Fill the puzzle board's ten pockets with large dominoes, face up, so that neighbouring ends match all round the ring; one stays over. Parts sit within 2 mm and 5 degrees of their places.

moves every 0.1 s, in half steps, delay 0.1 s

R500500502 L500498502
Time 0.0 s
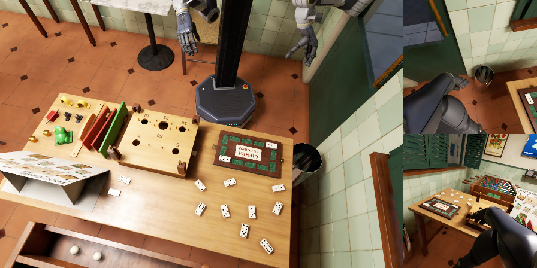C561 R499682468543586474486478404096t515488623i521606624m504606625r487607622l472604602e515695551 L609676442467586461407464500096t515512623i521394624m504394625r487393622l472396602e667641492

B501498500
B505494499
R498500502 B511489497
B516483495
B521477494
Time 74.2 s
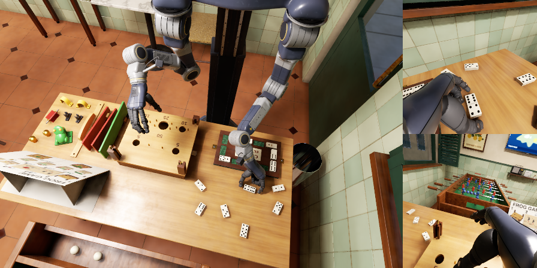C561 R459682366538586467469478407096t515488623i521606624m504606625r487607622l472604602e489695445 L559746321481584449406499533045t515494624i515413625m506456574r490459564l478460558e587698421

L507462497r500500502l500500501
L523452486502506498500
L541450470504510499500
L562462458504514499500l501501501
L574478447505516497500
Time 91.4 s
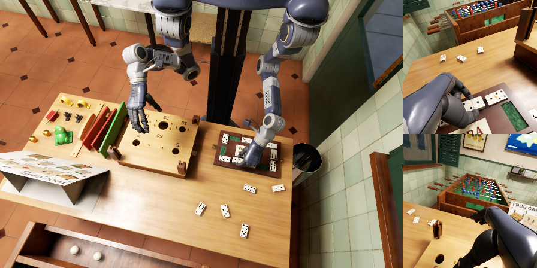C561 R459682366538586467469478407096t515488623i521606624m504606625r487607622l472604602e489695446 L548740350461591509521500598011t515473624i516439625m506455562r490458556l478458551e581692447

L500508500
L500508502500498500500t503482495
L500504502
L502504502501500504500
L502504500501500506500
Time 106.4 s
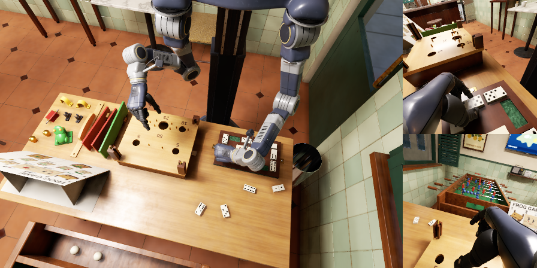C561 R459682366538586467469478407051t515500625i515588625m506544574r490540566l479539560e489695446 L531743365510590542597500477011t517471624i516434625m507455563r490457556l478459551e594694397

Rt500511500i500488500 Lt500504500i500496500
Rt500513500i500489500 Lt499511500i500490500m500501505r500500503l500501503
Rt500511500i500495500 Lt498513500i499489500m500501506r500501504
Rt500499500 Lt497512500i499489500m500500506r500504505l501503504
Rt500505500i500491499m500500499r500500499l500500499 Lt497509500i499493500m500500506r500502505l501501504
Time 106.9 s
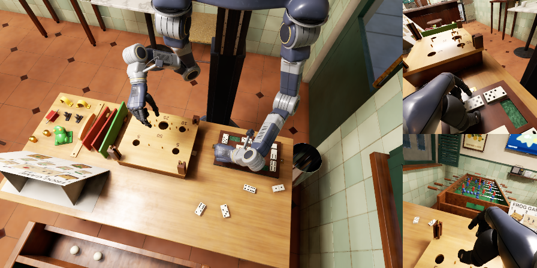C561 R459682366538586467469478407030t515515625i515576626m506544574r490540566l479539560e489695446 L531743365509590542597500477025t517480624i516424625m507456568r490458559l478460554e594694397

Rt500500499i500499500m501500500r500500501l501500500 Lt497506500i499495500m500500505r500500504l500500503
Rt500504500m500500501r500500501l501500500 L502502502t498499500i500499500m500500504r500500505l500500504
Rt500503500m500500501r500500501l500500501 Lt499491500i501508500m500500501r500500502l500500502
Lt500484498i502515498m500500497r500500498l501500499
Lt500480496i501518497
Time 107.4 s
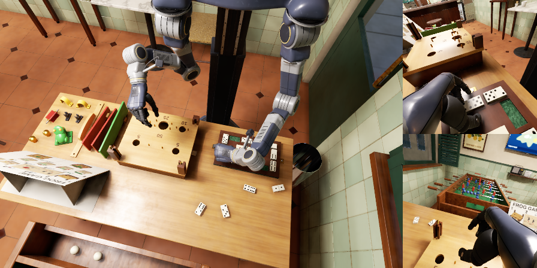C561 R459682366538586467469478407027t515517625i515575626m506543575r490540566l479539560e489695446 L532743365510590542597500477022t516478624i516426625m507456573r490460565l479461558e594694397

Lt500487497m500500497l501499497
Lt499512502i499492502m499500503r500500502l500500502
L500498502t498516502i499490502m500501503l500501502
R504500503 L502494502t498517502i499489502m500501503
R521506495500498500500 L504478499t498513501i499492501m500500502r500500502l500500502
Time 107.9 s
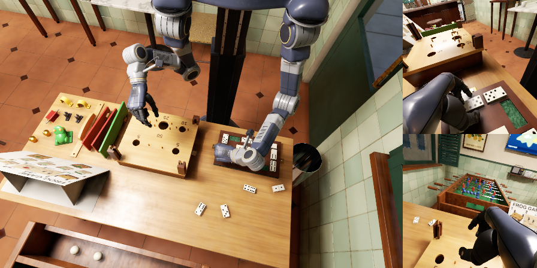C561 R459682366538586467469478407026t515518625i515575626m506543575r490540566l479539560e489695446 L532743365510590542597500477027t515483624i515424626m506457573r490459565l479461559e594694397

R545514485502494500500 L507460495500496500500t500503500i500499500l500500501
R569524477504492499500 L524450478502484500500t500496500i500502500
R586530472504492499500 L545450461502474498500e518496501
R594532469502490498500 L557460449502468498500t500495500i500502500
R599534466502490498500 L562472445504466501500
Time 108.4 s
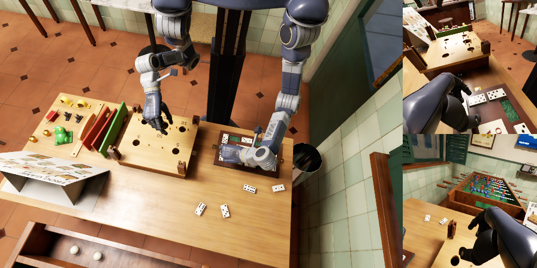C561 R478689360541587473476482405026t515518625i515575626m506543575r490540567l479539560e487690460 L540731357503590544600500495027t515483624i515424626m506457574r490459566l479461560e597694398

R599536466504490499500 L562480443504464501500
R599534466504488499500 L560486443502464500500
R599534466504488499500 L560490445502464500500
R599534466502490498500 L562490445502464500500
R599534466502490500500 L562492445502464500500
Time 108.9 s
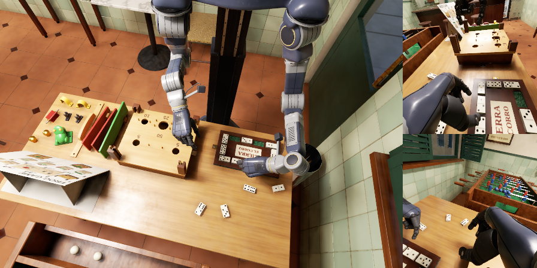C561 R503698351544588481485486402026t515518625i515575626m506543575r490540567l479539560e480691458 L554727343487588545597501526026t515482624i515424626m506457574r490459566l479461560e600693398

R599534466504488501500 L560492445504464501500
R597534465504488499500 L560492445502466500500
R597536467504490499500 L560492445502464500500
R597536467504490499500 L559492447502464500500
R597534467504490499500 L559492447502464500500
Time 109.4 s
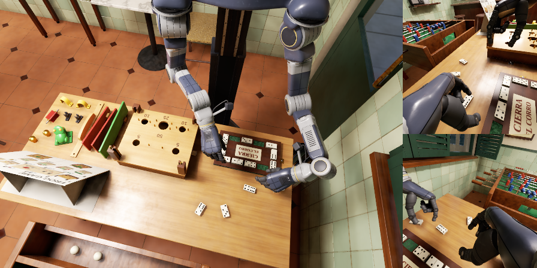C561 R533709341546588490497491401026t515518625i515575626m506543575r490540567l479539560e477697437 L572725325470587540580500559026t515482624i515424626m506457574r490459566l479461560e605691394

R597534465504488499500 L561492447502464500500
R597534465504488499500 L559492447502464502500e525486486
R597536465504490499500 L559492447500464502500
R595538467504490499500 L559492447500464500500
R595538467504490499500 L559492449502464500500
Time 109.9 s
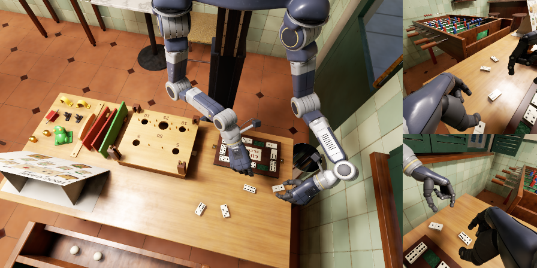C561 R560719331547589499508495400026t515518625i515575626m506543575r490540567l479539560e481697413 L589723310457586529556500583026t515482624i515424626m506457574r490459566l479461560e611687390

R593540467504490499500 L557492449502464502500
R590544468504490499500 L558492447500464502500
R588550468504490499500 L558492447500464502500
R580554471504490499500 L557492449500464502500
R567558477502492498500 L557492449500464500500
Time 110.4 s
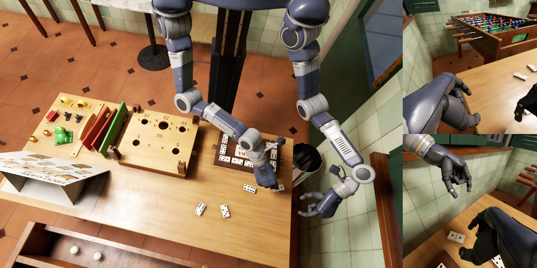C561 R585733323546589508518500402026t515518625i515575626m506543575r490540567l479539560e494688394 L605722294447584513524500597026t515482624i515424626m506457574r490459566l479461560e615683385

R541554487 L555492448500464500500
R517544495500500500500 L555494450500464502500
R502526500 L548502457500468502500
L538510464498474500500
R498500502500500498500 L522508479498484500500
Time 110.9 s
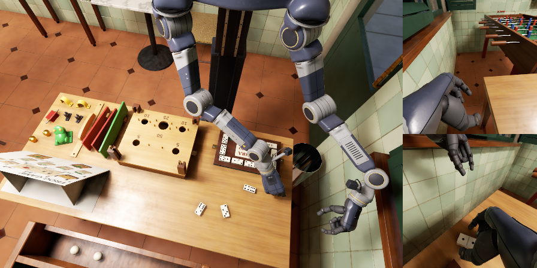C561 R591743321545589509520500402026t515518625i515575626m506543575r490540567l479539560e501684390 L619722280444583497494500600026t515482624i515424626m506457574r490459566l479461560e617678379

L507502495
hold
hold
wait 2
R497498504 L497496504
R495496503 L495494503
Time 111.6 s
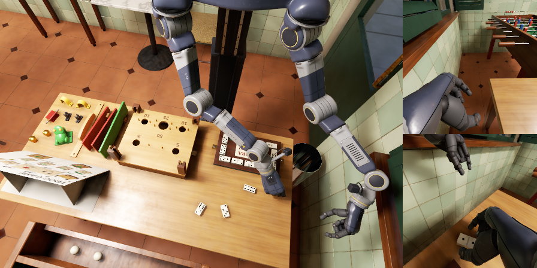C561 R591743321546588509520500402026t515518625i515575626m506543575r490540567l479539560e501684390 L620723279444583495491500600026t515482624i515424626m506457574r490459566l479461560e617678379

R495496503
hold
hold
R495502503
R491506503
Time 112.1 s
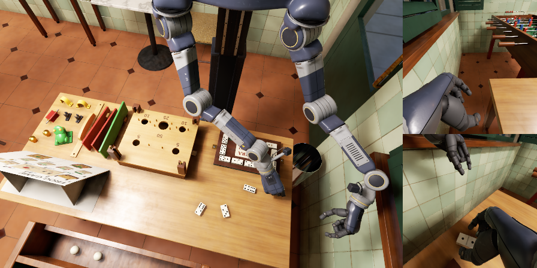C561 R591743321546588509520500402026t515518625i515575626m506543575r490540567l479539560e500684390 L620722279444583495491500600026t515482624i515424626m506457574r490459566l479461560e617678379

R491510503
R495514503
R498514502
R498510502
R500506502
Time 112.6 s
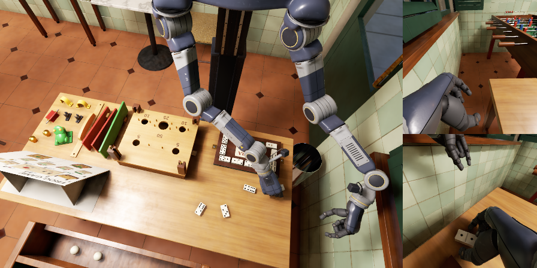C561 R590746321546588509520500402026t515518625i515575626m506543575r490540567l479539560e500684390 L620722279444583495492500600026t515482624i515424626m506457574r490459566l479461560e617678379

R497504504
R497504504
hold
Rt499501500
hold
Rt499505500i499495500
R497500504
R497498504i499494500
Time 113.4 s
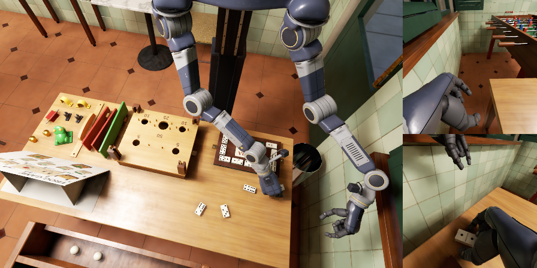C561 R590747321546588509520500402024t516519625i515574626m506543575r490540567l479539560e501684390 L620722279444583495492500600026t515482624i515424626m506457574r490459566l479461560e617678379

Rt499505500i500493500
Rt500505500i501493500
Ri501493500
Rt500505500i501493500
R500498502t500505500i500493500
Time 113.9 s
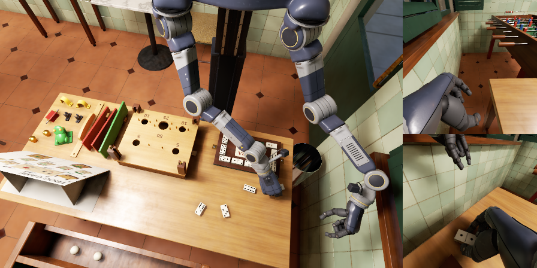C561 R590747321546588509520500402013t515526625i516565626m506543574r490540567l479539560e500685390 L620722279444583495492500600026t515482624i515424626m506457574r490459566l479461560e617678379

Rt500502499i500497499
Rt500508498i501491497m500500499r500500498l500500499
Rt501514496i502487495m500500497r500500497l501500497
R498494502t500509498i501492498
R498480502i501493498m500500497r500500497l501501497
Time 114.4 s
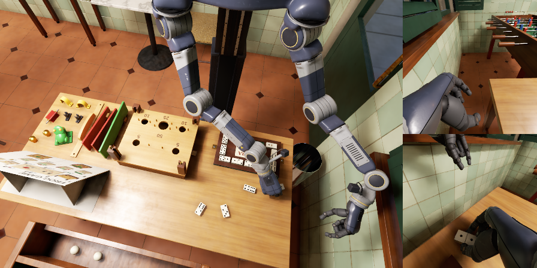C561 R590747321546588510520500402011t515527625i516562625m506544573r490540564l479539558e501684390 L620722279444583495492500600026t515482624i515424626m506457574r490459566l479461560e617678379

R497462508500502500500m500500497r500500497l501500497
R493448529500506502500t501509498m500500497r500500497
R485444554500510502500m500500497r500500497l500500498
R476456581499516504500t501510497i501490497m500500497r500500497l500500498
R471472601499522504500t502512497i502489496m500500497l500500498
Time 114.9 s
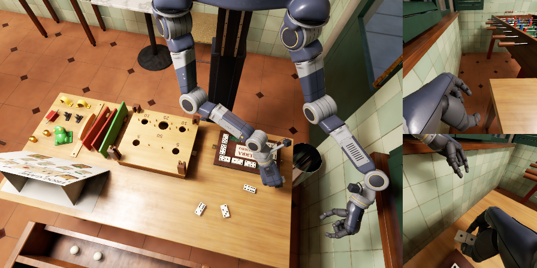C561 R587735331545589506512500401011t515527624i515562626m506544568r490540560l479540554e494691399 L620722279444583495492500600026t515482624i515424626m506457574r490459566l479461560e617678379

R470486609499524504500t502514497i502487496m500500497r500501498l500501498
R469494610499524506500t501515496i502486495m500500497
R471500611499524506500t501517495i502484494m500500497r499501498l500501499
R471504611501524504500i503483494m500501498r499501499l500501499
R472512605501522504500t502517495m500501498
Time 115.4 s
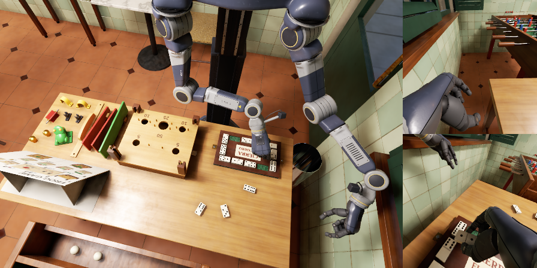C561 R579733360541591495489500401010t515528624i515562625m507544564r490541557l479541552e486697416 L620722279444583495492500600026t515482624i515424626m506457574r490459566l479461560e617678379

R474520593501520504500r500501499l500501499
R483530564501512504500
R492536533500506502500
R496526513t502515496i502486495r500502499
Rt501509498i501491498
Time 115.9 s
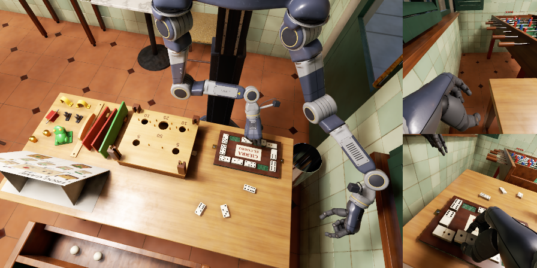C561 R575740374538592491479499402011t515528624i516562625m507545562r490542556l478542551e483697420 L620722279444583495492500600026t515482624i515424626m506457574r490459566l479461560e617678379

R500500502502500500500t501508498i501493498
R500498502m500500501
Ri501491497r500500501
hold
R497504504500502502500
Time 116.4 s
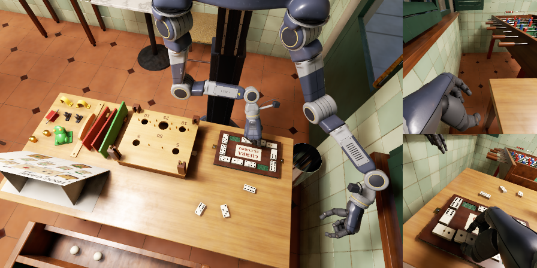C561 R575740374538592492479500402011t515527624i516563625m507545563r490543556l478542551e484697420 L620722279444583495492500600026t515482624i515424626m506457574r490459566l479461560e617678379

R495506503499504504500
R495506503
R497506504
R499506504498500498500
R500504502499500496500
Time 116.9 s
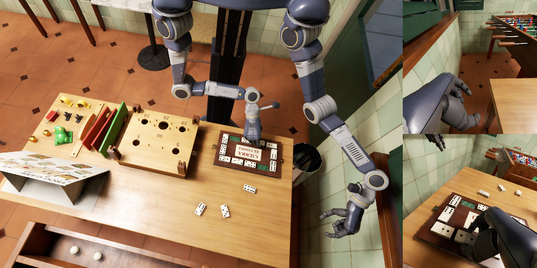C561 R574742375537593491477499403011t515527624i516562625m507545563r490543557l478542551e484697420 L620722279444583495492500600026t515482624i515424626m506457574r490459566l479461560e617678379

R498504502499500494500
R496504501499500494500
R498502502499500496500t501509498
Rt500511498i501489497
Rt501512497i502488496r500500499
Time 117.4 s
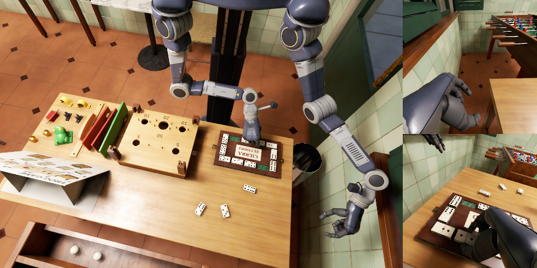C561 R574743375540591490477500403011t516527624i516563625m507545563r490543557l478542551e482697421 L620722279444583495492500600026t515482624i515424626m506457574r490459566l479461560e617678379

R498502502t501514497i502486496
Rt501511497i502489497
Rt500504499i500496499r500500501
Rt500499500i500501500
Rt500497500i500502500
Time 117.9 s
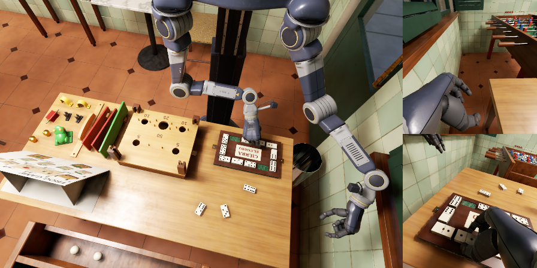C561 R574743375541591490477500403012t516527624i516563626m507545563r490543556l478542551e482698421 L620722279444583495492500600026t515482624i515424626m506457574r490459566l479461560e617677379

Rt500496500i500503500
Rt500495500i500504500
Rt499489500i499512499m500498503r500499502l500498504
Rt499489500i499513499m500498507r500497504l500499503
Rt498489500i499513499m500498508r500499504l501498506
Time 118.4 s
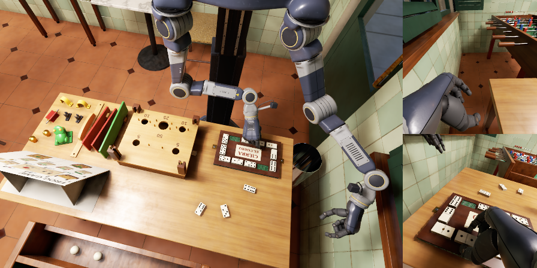C561 R574743375540591490477499403024t516519624i515574625m507543566r490542559l478540554e482698421 L620722279444583495492500600026t515482624i515424626m506457574r490459566l479461560e617678379

Ri500503500m500500506
Ri500498501m500501504r500500502l500500503
R499498504m500501503r500500502l500500502
R500494502t498497501l500500502
R497476495t500503501r500499504
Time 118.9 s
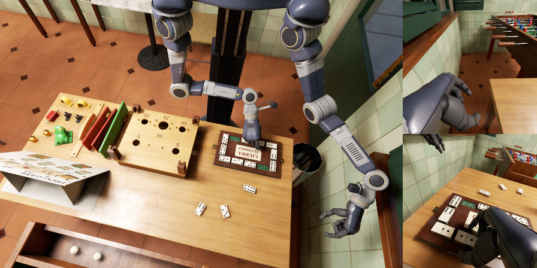C561 R574742375540591490477500403033t514512624i515576625m507543574r490541563l478539558e482698421 L620722279444583495492500600026t515482624i515424626m506457574r490459566l479461560e617678379

R494458485t501512499i501492499m500500499r500499501l501500500
R485458457500504498500t502519497i502486497m500500497r500500498l501500497
R476466427498506498500t500501500i500499500m499500500r500500501l500500501 L498498502
R470476410498506498500t499496501i499506501
R468486401498506498500m500500502r500500502l500500502
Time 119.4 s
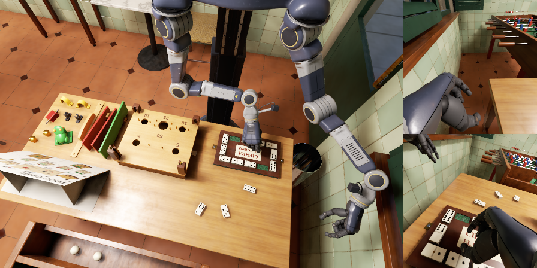C561 R570733360541590488474499404021t515521624i516571625m506543573r490540565l479539559e483697420 L620722279444583495492500600026t515482624i515424626m506457574r490459566l479461560e617677379

R468494399499506496500t500498500r500500501
R468498401499506496500
R468504401498506498500
R467508403498506498500
R470520412499506496500
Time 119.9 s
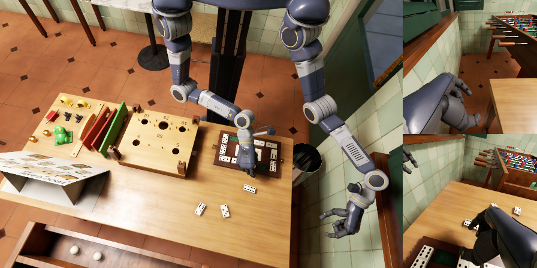C561 R563733334543589486469500405025t515519624i515575625m506543574r491540566l479539559e485697415 L620722279444583495491500600026t515482624i515424626m506457574r490459566l479461560e617678379

R474530425499506496500
R483538455
R491538482
R496522499
R499506504
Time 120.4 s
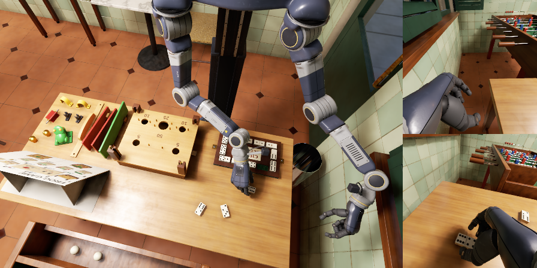C561 R558742320544588484466500406025t515519624i515575625m506543574r491540566l479539559e488695409 L620722279444583495491500600026t515482624i515424626m506457574r490459566l479461560e617678379

R499500504
hold
R500500502t500505500i500495500
R500508502
R497516504t500505500i500494500
R497516504t500504500i500494500
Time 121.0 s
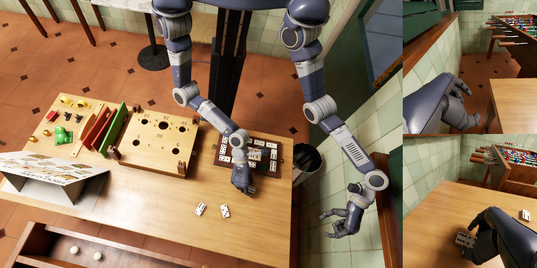C561 R558744320544588484466500406020t515522624i515572626m506543574r491540566l479539559e488695409 L620722279444583495492500600026t515482624i515424626m506457574r490459566l479461560e617678379

R497512504t500503500i500494500
Rt500503500i500494500
Rt500504500i500494500
Rt500504500i501494500
Rt500503500i501496499
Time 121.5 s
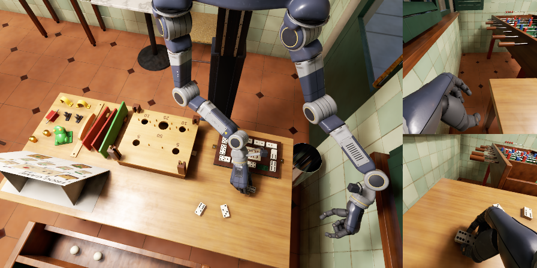C561 R558746320544588484466500406012t515526624i515564626m507543574r491540566l479539559e488695409 L620722279444583495492500600026t515482624i515424626m506457574r490459566l479461560e617678379

R500496502t501509498i502490497m500500498r500500498l500500498
R500482502t501516495i502484494m500500497r500500497
R501464504500498500500t501518495i502484494l501500497
R511450520500496502500t502519495i503482494m500500497r500500497
R526446539501494504500m500500497r499500497l501501498
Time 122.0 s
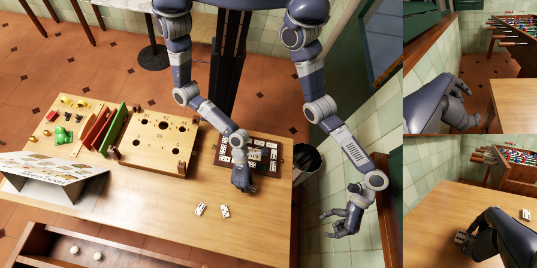C561 R558742321544588484466500406010t515527624i515562625m507544572r491540563l479539557e488695409 L620722279444583495492500600026t515482624i515424626m506457574r490459566l479461560e617678379

R544460562503490507500m500500497l500500498
R556480576503488509500t502518495m500500497r500500497l500500498
R560500579503486509500
R553512572503488507500m500500497r500501497l500501498
R533524548501492504500
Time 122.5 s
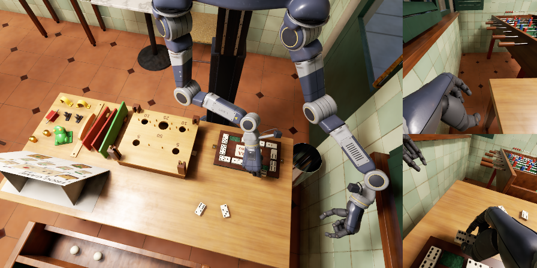C561 R572735339539592491477500403010t515528624i516562626m507544567r490540559l479540554e490695411 L620722279444583495492500600026t515482624i515424626m506457574r490459566l479461560e617678379

R514530523500496502500m500500497l500501498
R505520509
Rm500501498r500501499l500501498
hold
hold
R495502503502504500500t503518495r500501499
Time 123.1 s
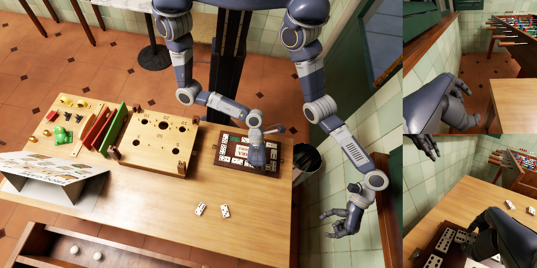C561 R576740344538592492479500402010t515528624i516562626m507545563r490542557l478541551e491695411 L620722279444583495492500600026t515482624i515424626m506457574r490459566l479461560e617678379

R495506505502510500500
R497508504
R498506502
R497504504498500498500
R497504504499500496500
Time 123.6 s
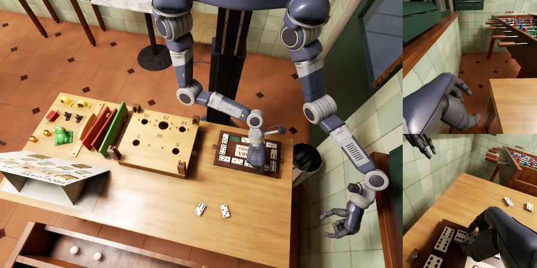C561 R575742344537592491475501403010t516528624i516562626m507545563r490543556l478542551e491695411 L620722279444583495492500600026t515482624i515424626m506457574r490459566l479461560e617678379

R500504502499500494500
R498504502499500494500
hold
hold
R498500502500498500500
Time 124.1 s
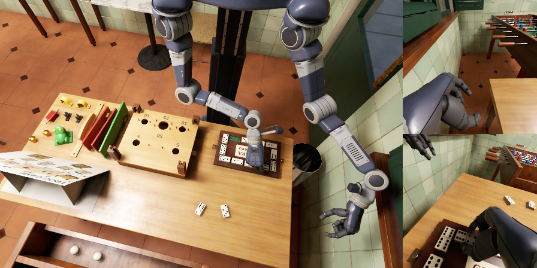C561 R575743344541591490475501403010t516528624i516562626m507545563r490543556l478542551e490695412 L620722279444583495492500600026t515482624i515424626m506457574r490459566l479461560e617678379

R498500502500496500500
hold
R498500502
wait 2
Rt501509498i501491498
Rt500501500i500499500
Rt500499500i500502500
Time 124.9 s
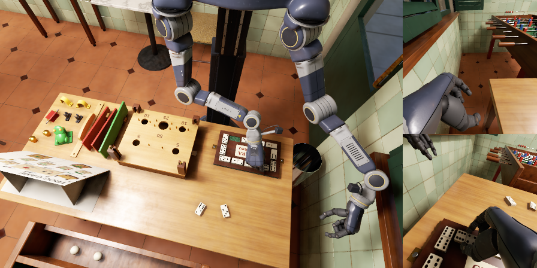C561 R575743344541591491477501403012t516527625i516562626m507545563r490543556l478542551e490696412 L620722279444583495492500600026t515482624i515424626m506457574r490459566l479461560e617678379

Rt500498500i500503500
Rt500497500i500504500
Rt500492500i500510500m500499503r500499502l500499501
Rt499489499i499514499m500500506r500497503l501497503
Rt498489499i498514499m500500506r500498506l501498505
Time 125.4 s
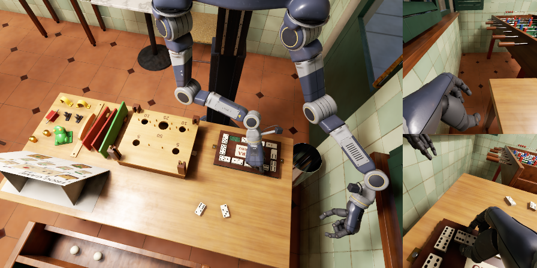C561 R575743344541591491477501403019t516522625i517568626m507544565r490542557l478541551e490696412 L620722279444583495492500600026t515482624i515424626m506457574r490459566l479461560e617678379

Rt498492499i498510499m500500506r500499504
Rt499497500m499499505r500500503l500500503
Rt500505500i500499500m499499505r500500505l500500504
R500494502t500512500i501490500m500500501r500500503l500500503
R498484500t501518498i502484499m500500497r500501499l500501499
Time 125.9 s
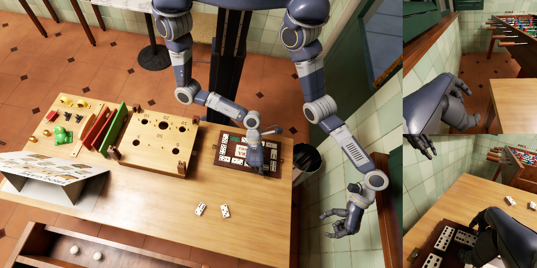C561 R575743344541591491477501403027t515518624i515577625m506543574r490540565l479539558e490696412 L620722279444583495492500600026t515482624i515424626m506457574r490459566l479461560e617678379

R494466497498502500500t501518497i502483498r500500497l501501497
R482458485498512500500t500495501i500503501m500500502r500500502l500500501
R467460468498524498500m500500502r500500502
R457468456500530498500i498510501m500500502r500500502l500499503
R451480451500534500500i499504500m500500501r500500501
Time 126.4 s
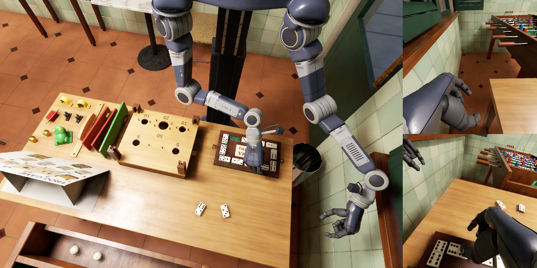C561 R569734337540590484462501407023t515520625i516574625m506543573r490540565l478539559e490695411 L620722279444583495492500600026t515482624i515424626m506457574r490459566l479461560e617678379

R450488449498536500500e508494477
R450494449498536498500
R450496449498536500500
R449496451498534500500
R449498451498534500500
